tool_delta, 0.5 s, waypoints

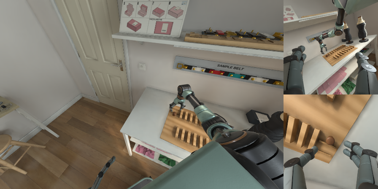R 311 681 533, 0 100 0, -100 0 -5, 67, tips 0 -42 145, 12 42 147, -12 41 146. L -79 475 39, 82 -5 56, 54 40 -75, 126, tips 0 75 145, 12 -74 147, -12 -74 147. Base. Head -26 43. Camera 784, 0 68 73, 100 0 0

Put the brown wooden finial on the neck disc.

R499497546500500500486t500509500i500492500m500492500
